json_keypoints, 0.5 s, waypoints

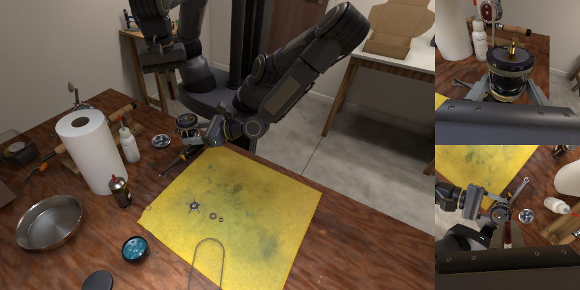R 451 78 240, -3 8 -100, 72 -69 -8, 11. L 412 99 72, 30 -89 -34, -95 -32 0, 69. Base. Camera 863 514 594, -60 -41 -69, -56 83 0
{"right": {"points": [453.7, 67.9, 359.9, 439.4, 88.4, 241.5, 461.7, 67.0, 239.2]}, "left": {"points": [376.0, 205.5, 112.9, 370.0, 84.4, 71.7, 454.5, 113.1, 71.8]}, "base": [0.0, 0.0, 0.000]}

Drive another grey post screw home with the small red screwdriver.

{"right": {"points": [453.9, 68.1, 363.9, 441.5, 81.9, 245.0, 459.6, 73.5, 243.8]}, "left": {"points": [376.1, 205.8, 112.4, 375.0, 85.8, 72.5, 450.2, 111.3, 72.7]}, "base": [0.0, 0.1, 0.000]}
